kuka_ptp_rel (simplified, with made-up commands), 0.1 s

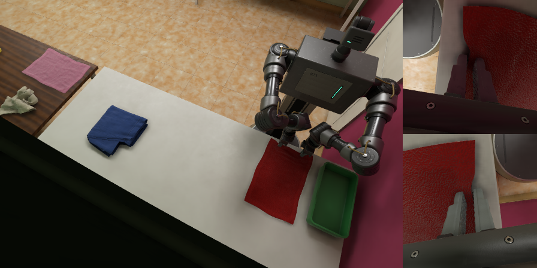R joints 88 -9 -121 123 -68 -22 130, 308 -31 15, 9 0 -100, -100 0 -9, 12. L joints 86 4 -123 133 -70 -29 126, 312 111 15, 10 0 -100, 100 0 10, 10. Torso joints 745. Base. Camera 1048 -227 1272, -41 -20 -89, -45 90 1

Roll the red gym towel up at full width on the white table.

R: PTP_REL {A1 0.00, A2 0.06, A3 0.00, A4 -0.03, A5 0.03, A6 0.01, A7 -0.10}
R: GRIP(3.9)
L: PTP_REL {A1 0.01, A2 0.01, A3 0.02, A4 -0.08, A5 0.03, A6 0.07, A7 -0.10}
L: GRIP(7.4)
